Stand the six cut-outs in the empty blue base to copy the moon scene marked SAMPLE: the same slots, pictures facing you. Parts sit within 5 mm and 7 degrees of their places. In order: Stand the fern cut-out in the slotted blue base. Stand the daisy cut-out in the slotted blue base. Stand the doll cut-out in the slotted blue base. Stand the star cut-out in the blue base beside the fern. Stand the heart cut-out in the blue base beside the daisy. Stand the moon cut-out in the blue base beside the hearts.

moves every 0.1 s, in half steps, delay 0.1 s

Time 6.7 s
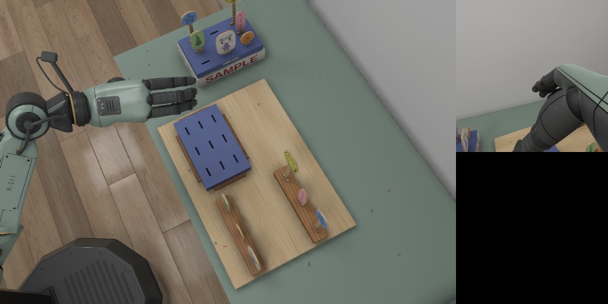C568 R458684364545568557589462475115t519487648i527625649m505626650r484626645e367699269

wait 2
Ri501500500m501500500r500488501
Ri502500500m502500500r500451492
Ri503500500m502500500r502430465
Rm502500500r503439437
Rr504471444
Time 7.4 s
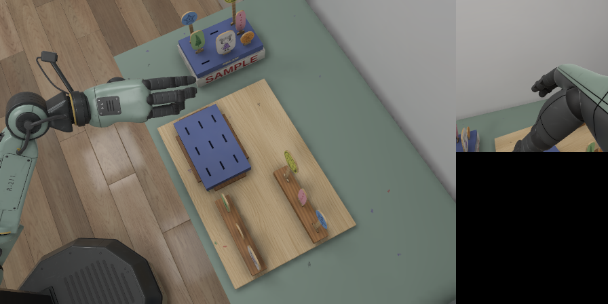C568 R458684364545568557589462475115t519487648i530625649m507626650r483564625e367699269

hold
Rr500500491
Ri500499500
R506504493498496502500t500504501i500494501m500496500
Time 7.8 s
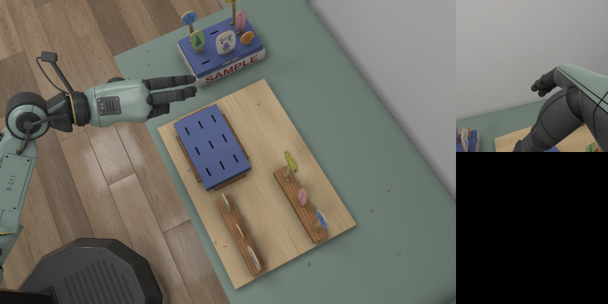C568 R458684364545568557589462475115t519487647i530625649m508626650r487549581e367699269

R512508480495492505500t500507501i500491501m500493500
R524514464490486508500t500510501i500489500m500490500
R535522450483478511500t500510500i500489500m500489500
R540524443482474511500t500510500i500489500m500489500
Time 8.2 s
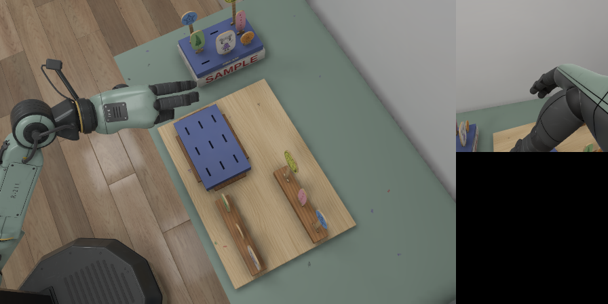C568 R460686360539573557592465482104t520494649i530615650m508619650r487549580e367699267

R541524441483474511500t500511500i500490500m500489500
R539526441483476513500t500511500i500489500m500489500
R538526442481474512500t500512500i501489500m500489500
R540528443481472512500t500511500i501489500m500489500
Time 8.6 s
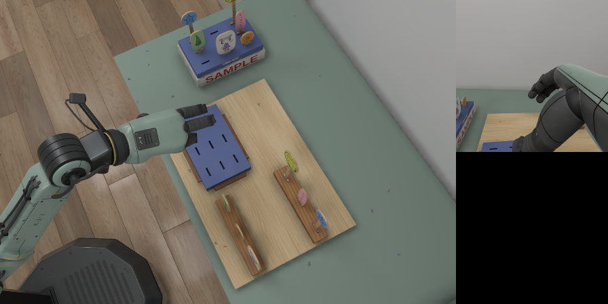C568 R469693346520583552596473506077t520507649i530602650m508605650r487549580e369699267

R543528441481474514500t500510500i500489500m500489500
R541528441479474514500t500510500i500489500m500489500
R541528441479472512500t500509500i500489500m500489500
R535524448483476511500t500509500i500489500m500489500
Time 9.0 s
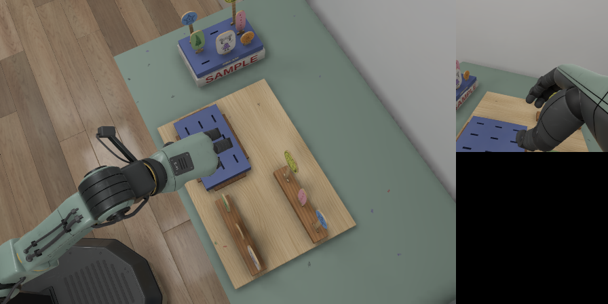C568 R477699333501591542594485529051t520520649i531588650m508591650r487549580e380698270

R526516462488484508500t500510500i500494500m500489500
R515508478491490504500t500510500i500494500m500495500
R506502491t500509500m500495500
Rt500504499i499495499m500497499r500500499
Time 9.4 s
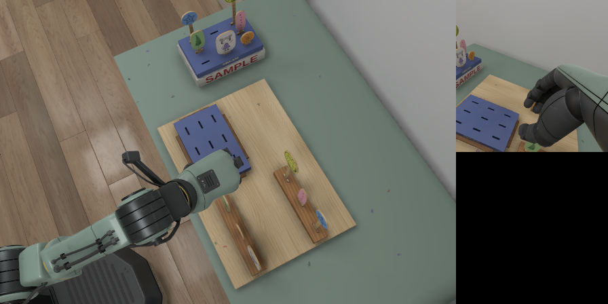C568 R482704324490594532590495544028t520531649i531578650m508579650r487549580e390695270

Rt500499500i500499500m500499500
Rt500501500m500498500
R500500498t500506499i500498499m500497499r500500499
R505496495502500502500t500502500i500501500m500499500r500500501
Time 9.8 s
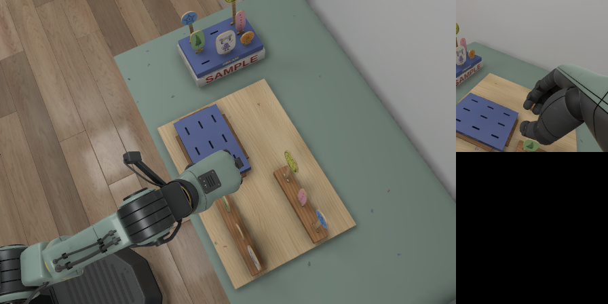C568 R483704323490594532590495544022t520534649i531575650m508576650r487549579e391695270

R509502487507500506500t500501500i500501500r500500501
R514522480517500508500
R517540477522500511500
R517546477526500513500
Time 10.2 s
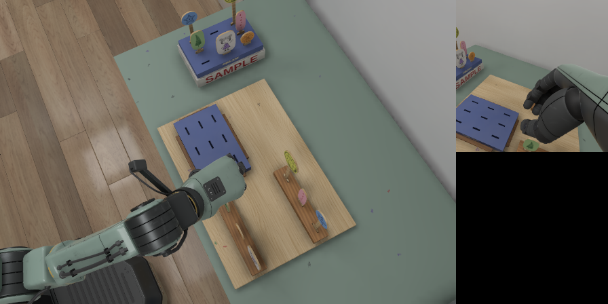C568 R485706321485591540590495544019t520537648i531575650m508575650r487549580e392695267

R517546477526500513500
R517548477526502513500
R515548478524502511500
R511548484517502508500
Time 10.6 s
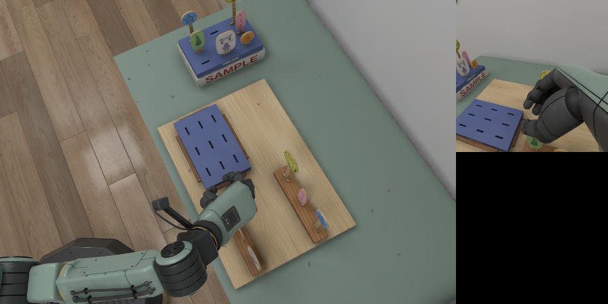C568 R488715317477580555590496543019t520537648i531575650m508575650r487549580e392695265

R506538491509502504500
R501518496
R500504500500500500500
hold
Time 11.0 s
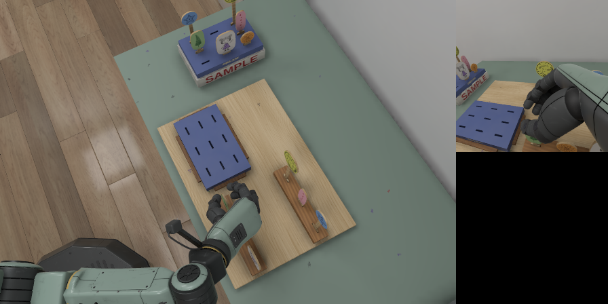C568 R489723315474574562591496542019t520537648i531575650m508575650r487549580e393695263

R500500500
R500508498
R500524498
R500538500
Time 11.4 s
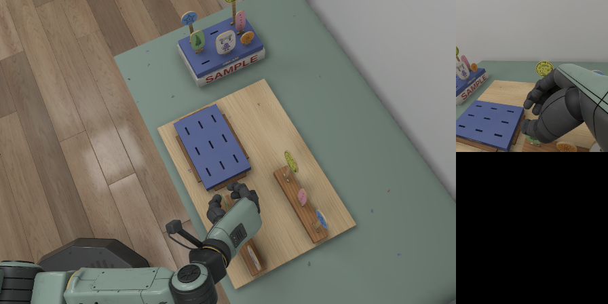C568 R489723315474574562591496542019t520537648i531575650m508575650r487549580e393695263

R500546500
R500546500t500502500i500497500m500497500
R500538500i500499500m500499500r500500499
R500526500t499500500
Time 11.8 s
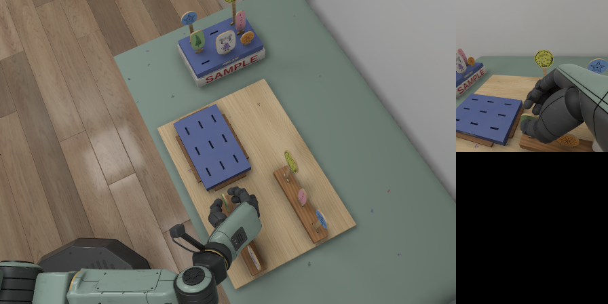C568 R489733315474574562591496542018t520538648i531575650m508575650r487549580e393695263

R500512500t500499500i500499500m501500500
Rt500503499i500498499m500498499r500500499
Rt500501500i500499500m500499500r500500501
Rt500504500i500497500m500496500r500500501
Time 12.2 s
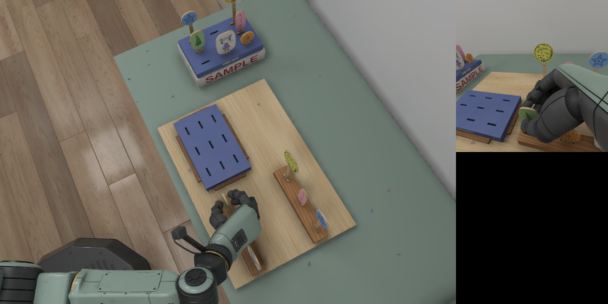C568 R490736315474574562591496542014t520539648i531572649m508573649r487549579e393695263

Ri500497501m500496501
Rt500503500i500496500m500495500
Rt500503500i500495500m500495500
Rt500503501i500494500m500495500
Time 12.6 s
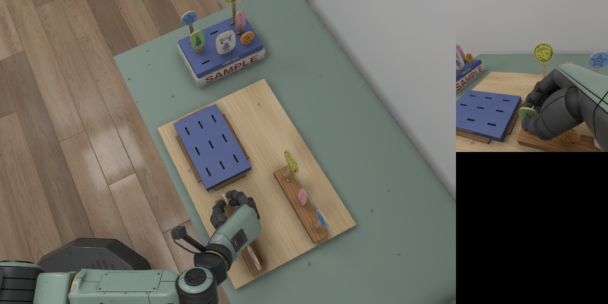C568 R490736315474574562591496542007t520543648i531569650m508568650r487549580e393695263

Rt500503500i500495500m500495500
Rt500504500i500495500m500496500
Rt500503499i499499499m500499499r500500499
Rt500506498i499498499m500499499r500500496
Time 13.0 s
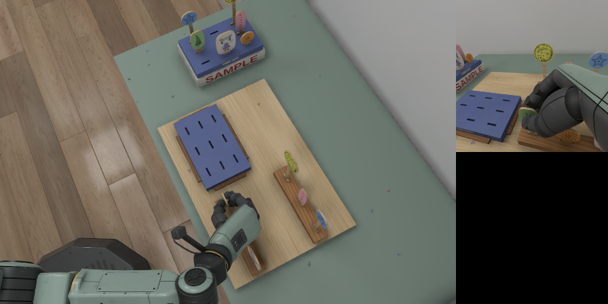C568 R490736315474574562591496542001t520544649i531564651m508564651r487549580e393695263

hold
Rt501507498i500496499m500496499r500500496
Rr500500497
Rr500500497
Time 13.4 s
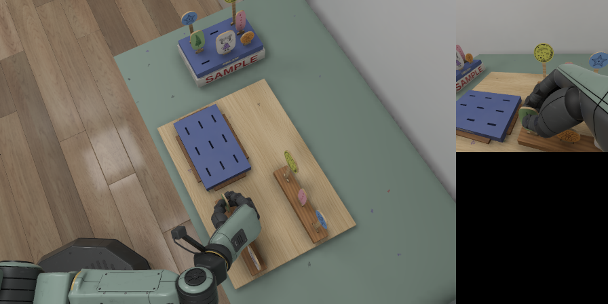C568 R490736315474574562591496542000t520545649i531564650m509565650r487549576e393695263

hold
Rm499496498r500501497
R500492500
R500472500
R497462505
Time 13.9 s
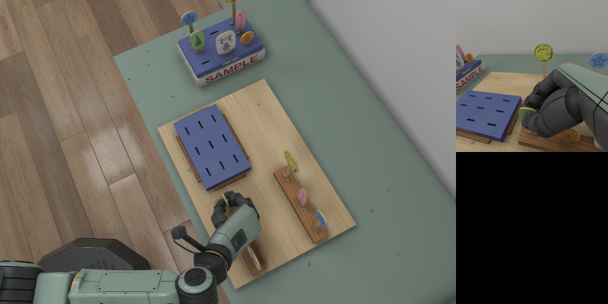C568 R490736315474574562591496542000t520545649i531564650m508564650r487550572e393695263

R494466517
R488474538
R481484565
R475492585
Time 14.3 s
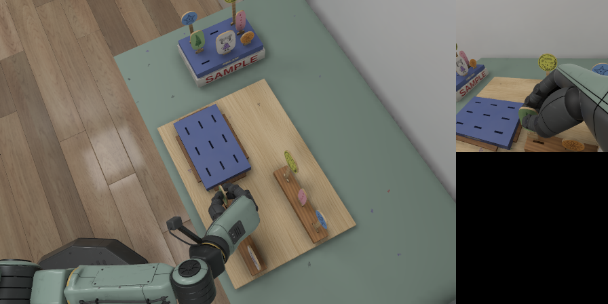C568 R488728319474574562591496542000t520545649i531564650m508564650r487550571e391695264

R472494596
R470496598
R470496598
R470498598
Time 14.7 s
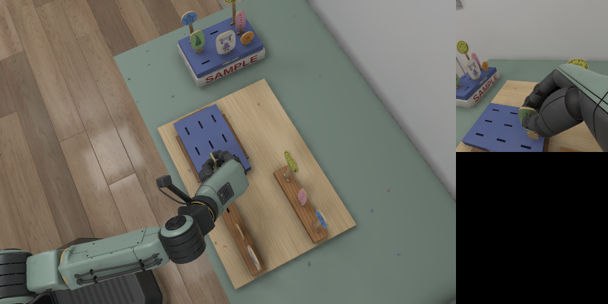C568 R482727340474574561591497542000t520545649i531564650m508564650r487550571e388696269

R470498598
R472500596
R474502589
R477508571
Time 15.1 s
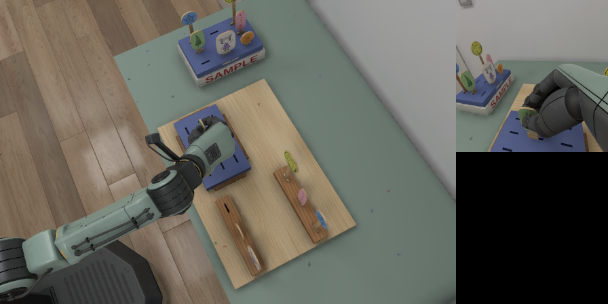C568 R475727361474574562590497542000t520545649i531564650m508564650r487550571e387696274

R487516546
R495518524
hold
R500502500
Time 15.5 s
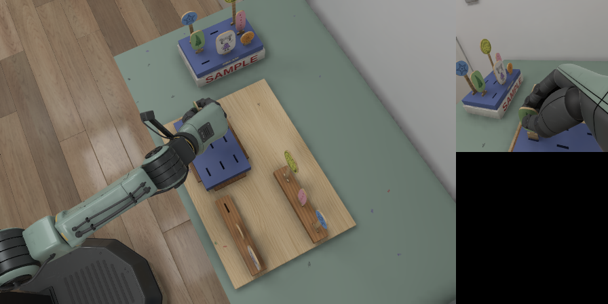C568 R472730373474574562591496542000t520545649i531564650m508564650r487550571e387695277

hold
hold
R500504500500502500500
R498510500500504500500
R498514500
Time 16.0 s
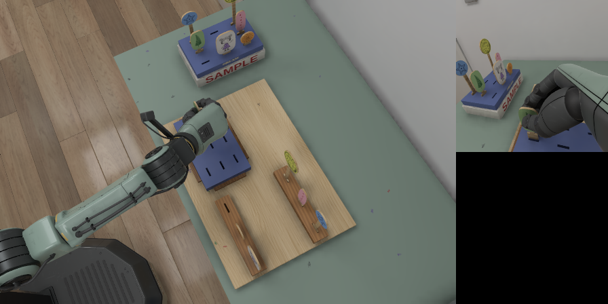C568 R472730373475574562591496542000t520545649i531564650m508564650r487550571e387696277

R500512500
R500506500
hold
hold
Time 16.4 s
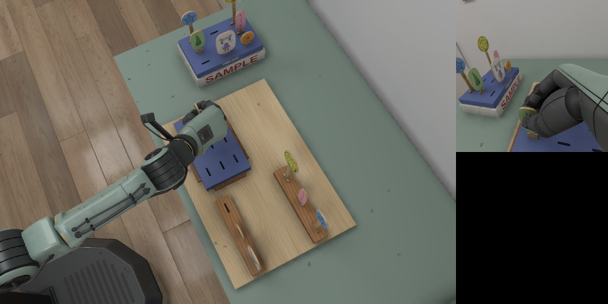C568 R472733373475574562591496541000t520545649i531564650m508564650r487550571e386696277

hold
R500506500
R500512500
R500514500
R500510500
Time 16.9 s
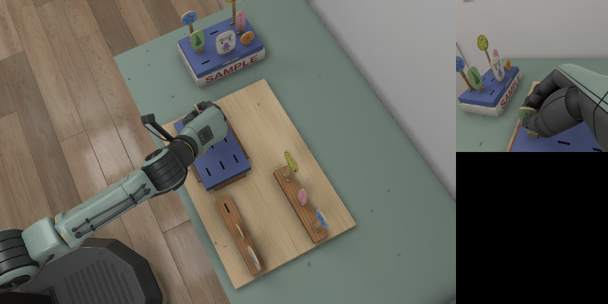C568 R472734373475574562591496541000t520545649i531564650m508564650r487550571e386696277

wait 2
R500502500t501505499i499497499m500497499
Rt500502500i500499500m500499500
Rt500499500i500501500m500501500
hold
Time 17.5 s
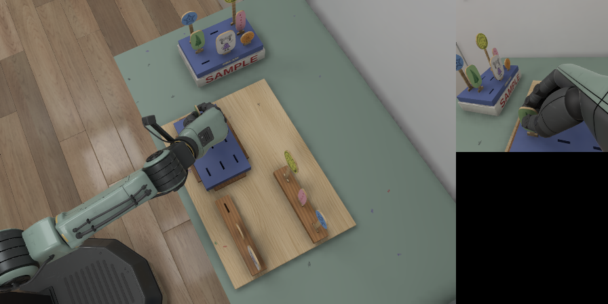C568 R472735373475574562591496541001t520544649i532565651m508564651r487550571e386696277

Ri500501500m500501500
Rt500499500i500501500m500501500
Rt500497500i500503500m500503500
Rt500494500i500508500m500508500r500499503
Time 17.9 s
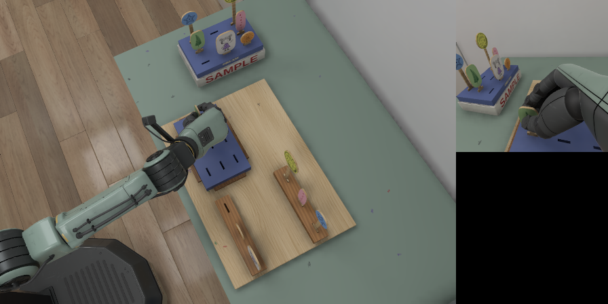C568 R472735373475574562591496541004t520543649i532566650m508566650r487550571e386696277

Rt500495500r500499505
Rt500498500i499505500m500505500r500499506
Rt500501500r500500505
hold
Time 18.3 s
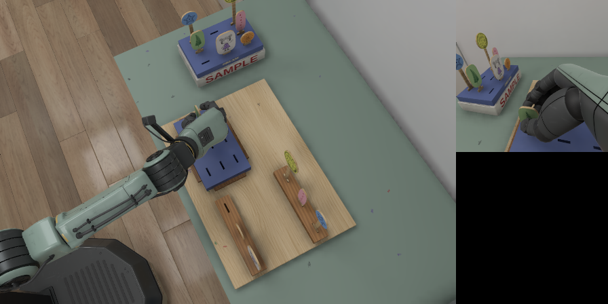C568 R472735373475574562591496541016t520538649i531573650m508573650r487548577e386696277

Rr500500502
hold
hold
R505486485498500500500
R512474470495500497500
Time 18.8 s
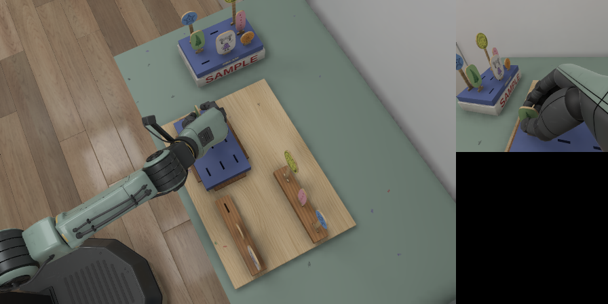C568 R472735372475574562591496541015t520539649i531573650m508573650r487549579e386696277

R519476449485500493500
R522486433474500489500t500499500
R522490433468500485500t500498500i500502500m500502500
R521494439466500485500
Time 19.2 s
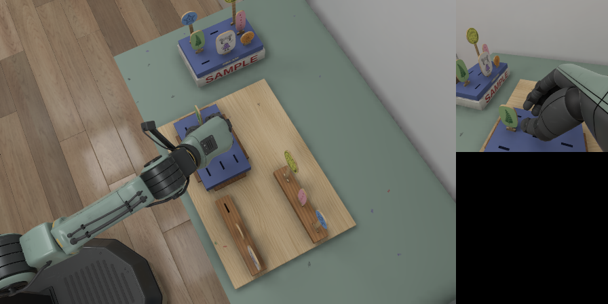C568 R476731360481584551591496541015t520539649i531573650m508573650r487549579e386696275

R517496444466498485500
R517496448467498483500
R517496448467500483500
R516498450466500485500
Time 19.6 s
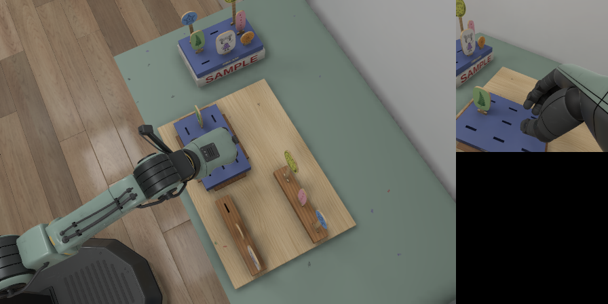C568 R481730346492595529590495542018t520537649i531575650m508575650r487549579e385696274

R516500452466498485500
R515500454465498483500
R513500454465500483500
R516498452467500483500
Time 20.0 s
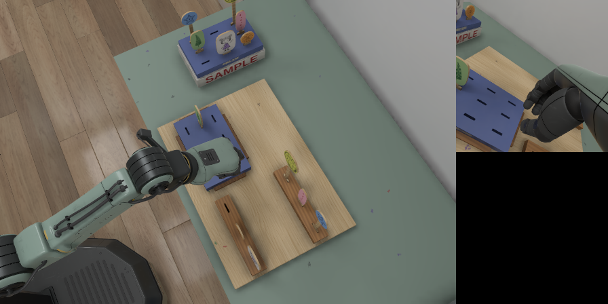C568 R485730333506600500590494544018t520537649i531575650m508575650r487549579e384697275

R516500450466498485500
R514504450466498485500
R515504448467500483500
R517504444467500483500
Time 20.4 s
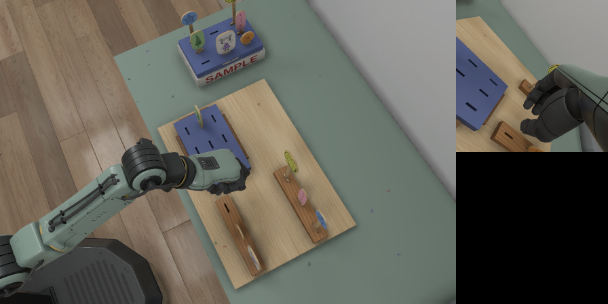C568 R490731320518595476589495546018t520537649i531575650m508575650r487549579e382697274

R521506439466500485500
R521510435468500485500
R517516448478500489500
R509522465487500493500
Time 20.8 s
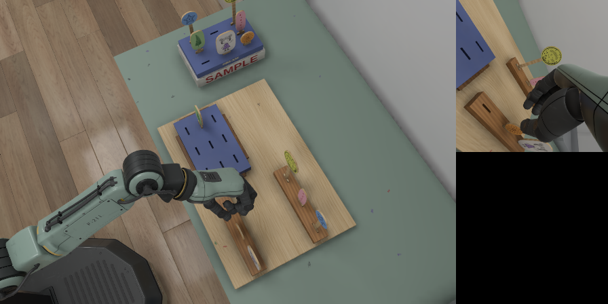C568 R494732307527586457588496547018t520537649i531575650m508575650r487549579e380697273

R506514483
R501504496
hold
R500500500498500500500
